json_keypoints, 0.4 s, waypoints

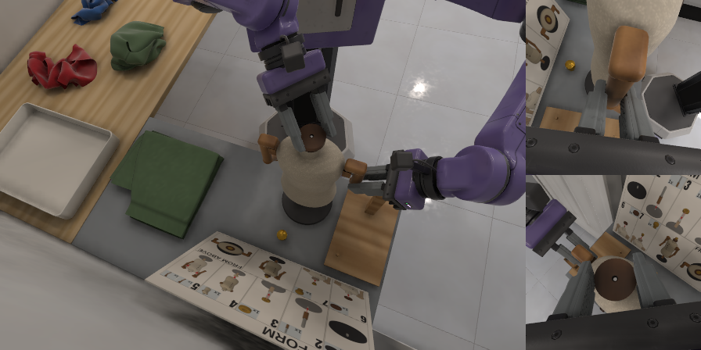R 515 -13 1134, 63 33 -70, 46 -89 0, 46. L 546 80 999, -22 -70 -68, -95 31 -1, 20. Base. Camera 757 -38 1559, -38 -12 -92, -3 99 -12
{"right": {"points": [439.1, -52.2, 1218.0, 499.6, 16.5, 1133.6, 530.1, -42.0, 1133.7]}, "left": {"points": [572.5, 164.2, 1080.9, 526.9, 86.4, 999.3, 564.6, 74.1, 999.6]}, "base": [0.0, 0.0, 0.000]}

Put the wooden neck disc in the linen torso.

{"right": {"points": [439.3, -52.1, 1207.4, 502.0, 12.2, 1123.1, 528.0, -37.5, 1123.1]}, "left": {"points": [572.4, 163.7, 1080.6, 536.2, 82.9, 998.9, 555.2, 76.7, 999.1]}}
